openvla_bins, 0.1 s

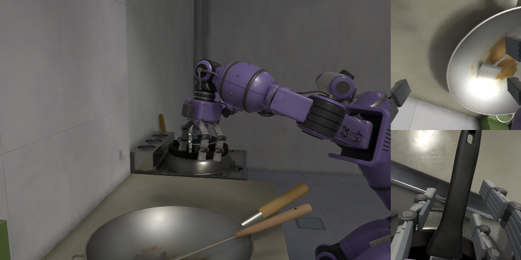R 13 84 1636, -5 93 -37, -100 -6 -2, 58. L -1 76 1020, -16 98 10, 56 17 -81, 128. Camera 532, 1 -98 -20

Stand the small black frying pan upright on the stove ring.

128 125 128 128 128 128 116 128 128 128 128 128 128 254
